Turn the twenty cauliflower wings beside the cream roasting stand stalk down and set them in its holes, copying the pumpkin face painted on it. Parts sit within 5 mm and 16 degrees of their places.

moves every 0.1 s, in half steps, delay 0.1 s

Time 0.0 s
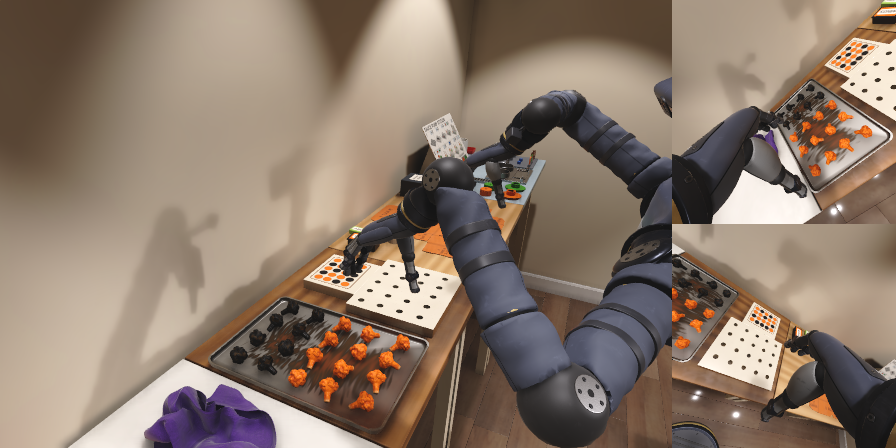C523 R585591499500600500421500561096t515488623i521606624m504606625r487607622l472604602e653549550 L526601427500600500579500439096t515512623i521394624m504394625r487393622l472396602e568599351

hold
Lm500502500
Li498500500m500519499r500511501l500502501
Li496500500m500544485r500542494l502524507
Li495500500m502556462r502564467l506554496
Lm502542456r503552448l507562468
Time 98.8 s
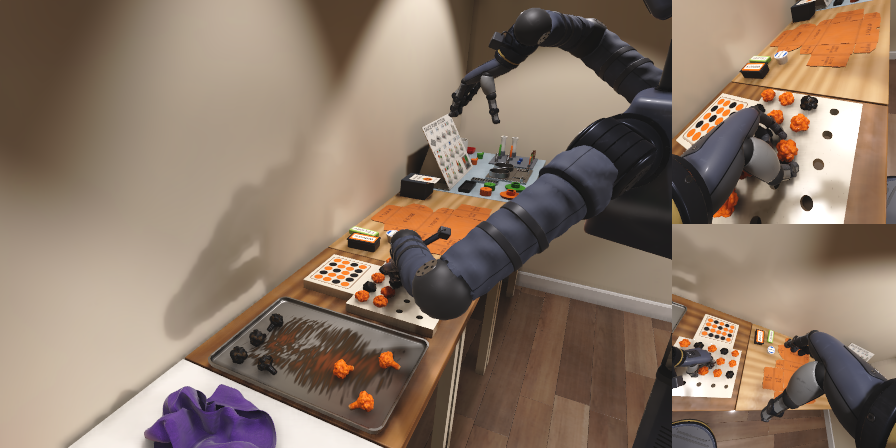C523 R587550529500600500435500576096t515488623i521606624m504606625r487607622l472604602e664508564 L557658512533594509527499404029t515484624i516424625m507456565r490458558l478459552e546596406

L500492497m499500506r500500504l500501503
L498470490i500499500m499500505r500500504l500500502
L490452475500506497500l500500502
L476444446503518493500m500500502r500500502
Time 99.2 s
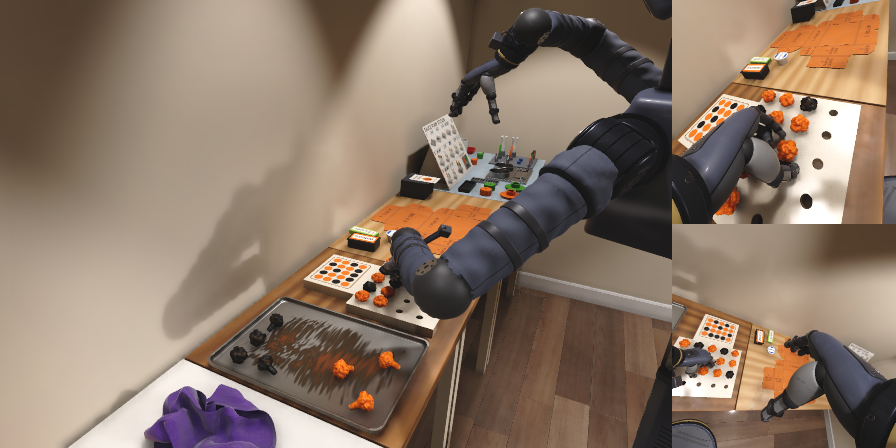C523 R587550529500600500435500576096t515488623i521606624m504606625r487607622l472604602e664508564 L556652510534594508525499403030t515485624i515422625m506457573r490458563l478461556e545592404

L463446416502528489500r500500502l500500502
L453462396501534484500e498440435
L450478384502538482500r500501501l501500502e507458444
L449492379502542482500r500501501
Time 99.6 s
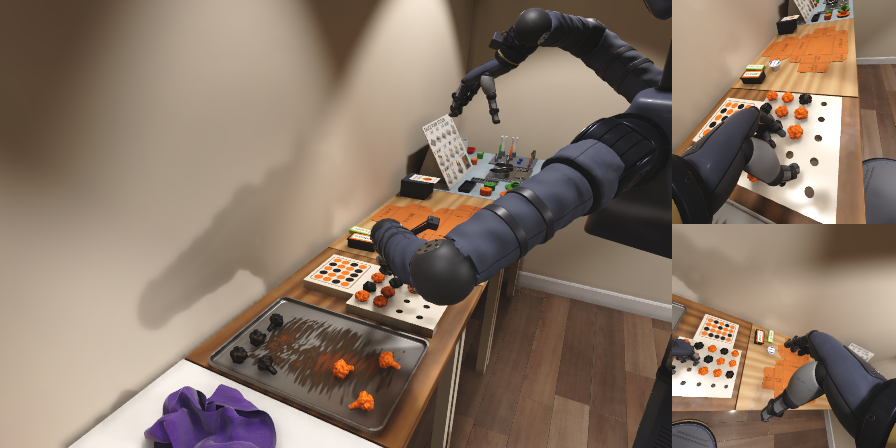C523 R587550529500600500435500576096t515488623i521606624m504606625r487607622l472604602e664508564 L547644488544590500502499400030t515485624i515422625m506457574r490459565l478461558e543579391

L448502378500544483500
L447514376499544481500l500500501
L449524379496540481500
L456530396495532486500
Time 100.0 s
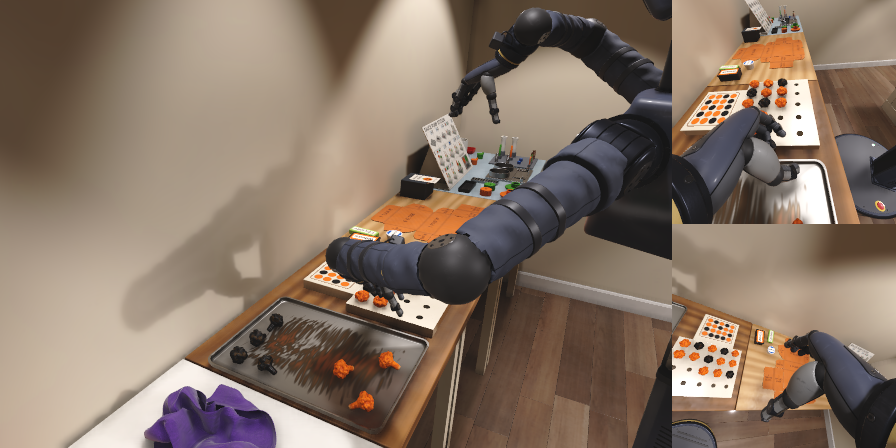C523 R587550529500600500435500576096t515488623i521606624m504606625r487607622l472604602e664508564 L538645465552585487475501403031t515485624i515422625m506457574r490459566l479461559e544577388

L466534414496520491500
L476536438497510495500
L487532460
L495524482
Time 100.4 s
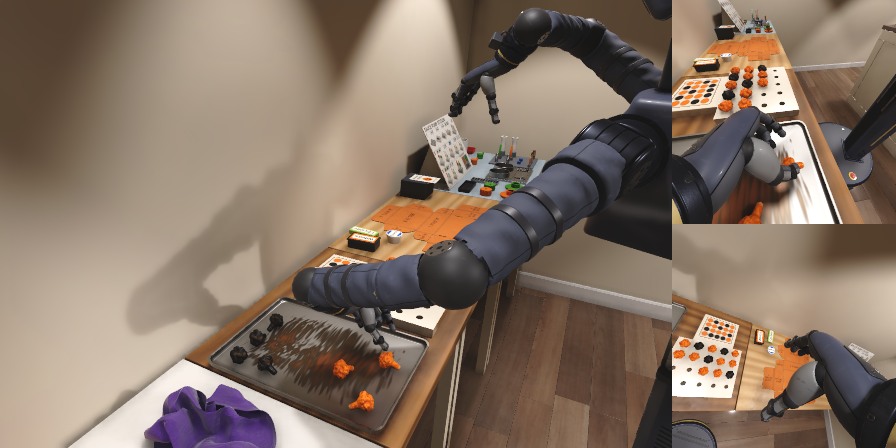C523 R587550529500600500435500576096t515488623i521606624m504606625r487607622l472604602e664508564 L531653448555581479463501407031t515485624i515422625m506457574r490459566l478461560e545581390

L500514493
hold
L500502500
hold
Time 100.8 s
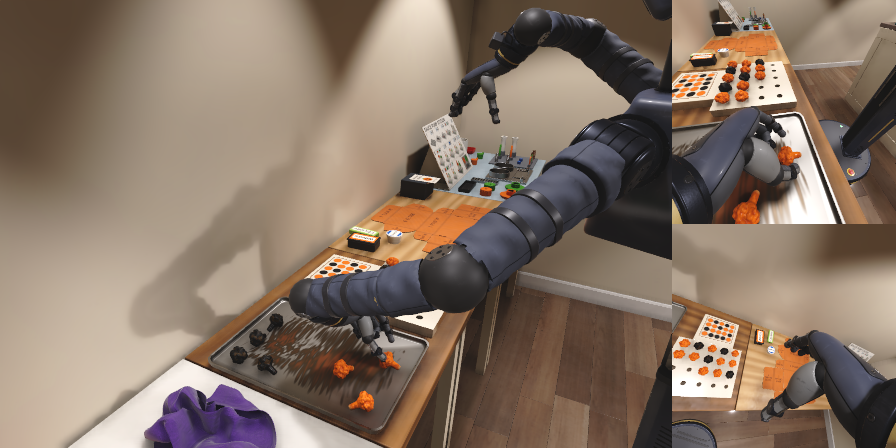C523 R587550529500600500435500576096t515488623i521606624m504606625r487607622l472604602e664508564 L531655447555581478463500407031t515485624i515422625m506457574r490459566l478461560e545582390

hold
L500516500
L498532501
L500536503
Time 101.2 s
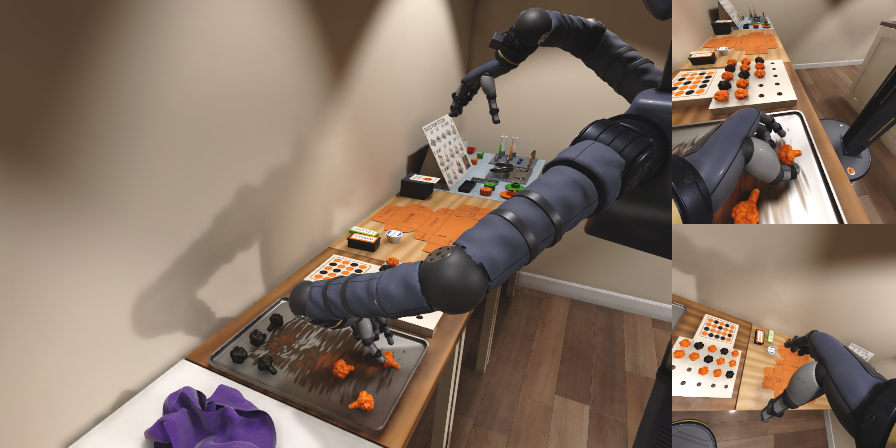C523 R587550529500600500435500576096t515488623i521606624m504606625r487607622l472604602e664508564 L531658447555581478463500407031t515485624i515422625m506457574r490459566l478461560e545584392

L500528503t500496500i500504500
L500518500t500488500i500512500
L500508500i500512500
Lt500496500i500505500
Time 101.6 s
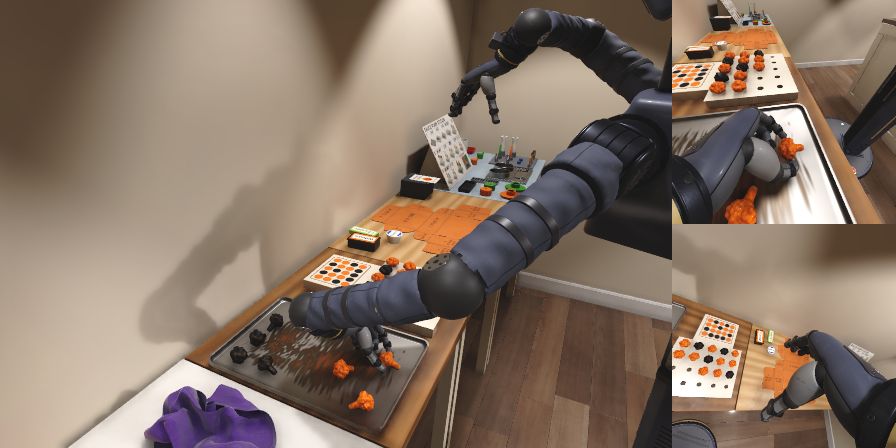C523 R587550529500600500435500576096t515488623i521606624m504606625r487607622l472604602e664508564 L531662447555581478463500407021t515478625i515429626m506457574r490459566l478461560e546587394

L500502500t500498499i501503499m500500499r500500499l501500499
Lt500493498i501507498m500500497r500500497l501500497
hold
L500496500501500502500t500491498i500509498m500500497r500500497
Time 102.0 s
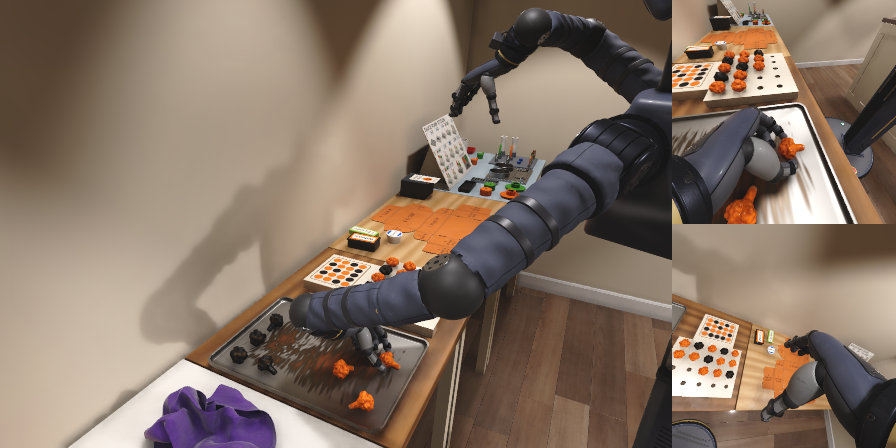C523 R587550529500600500435500576096t515488623i521606624m504606625r487607622l472604602e664508564 L531663447554581478463500407020t515478624i515430625m506457571r490459563l479461557e546587394

L503474505502502503500m500500497r500500497l500500498
L508450514503506508500t501494499i501506499m500500497l500500498
L518434536510518525500t501496500i501504500m500500497r500500497l500500498e490442468
L530430557522532541500m500499498r500499498l500499498
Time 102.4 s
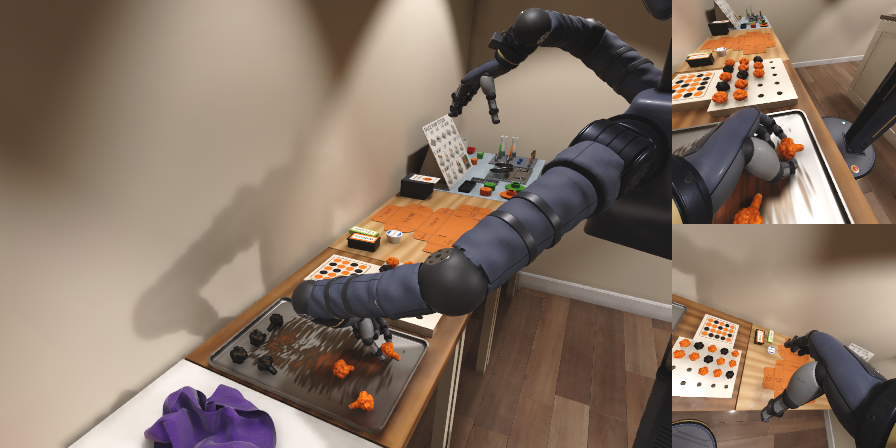C523 R587550529500600500435500576096t515488623i521606624m504606625r487607622l472604602e664508564 L533652452541589479454500411020t515478624i515429626m506457568r490460560l479460555e544580389

L541436576533540550500t500496500i500504499l500499499
L546450590540544553500t500495499i500505499
L548466596543546550500t500494499i500506499
L548480599548546547500t500493499i501507499m500500499
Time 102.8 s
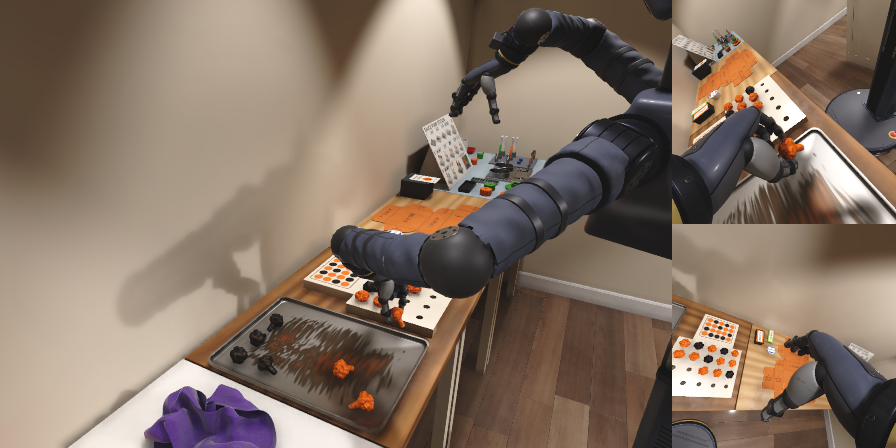C523 R588550529500600500435500576096t515488623i521606624m504606625r487607622l472604602e664508564 L540644470504600496430500428020t515478624i515429625m506456567r490459559l479460554e544573386

L546494597553546541500t500492499i501508499m500500498r500499499l500499499
L544506594555544537500i502509498r500499498l500499498
L538518586548536530500t501491498m500499498
L532526573538528520500i501508498m500499498r499499498
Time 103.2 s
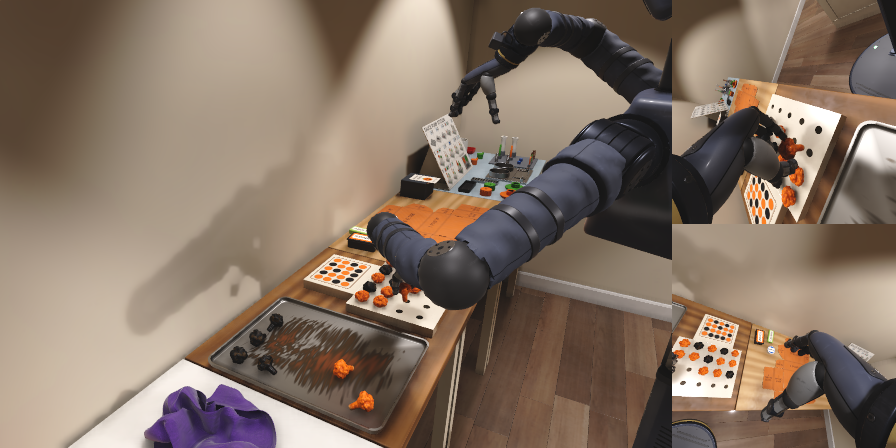C523 R587550529500600500435500576096t515488623i521606624m504606625r487607622l472604602e664508564 L548644492481592536411500454020t515478624i516430625m506456565r490458558l478459552e545583390

L522532553521516509500t501493499i500506499l500500499
L514534534508506504500t501496499i500504499m500501500
L507524517m500501502r500501502l501501501
L502514506m500501503l501501502
